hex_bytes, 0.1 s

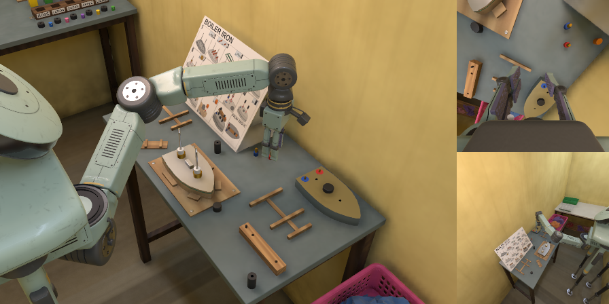R 132 873 997, -1 100 0, 48 1 88, 47. Base. Camera 1023, 0 67 75, 100 0 0

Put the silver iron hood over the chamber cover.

69183A86A7FD8037929BD800800800
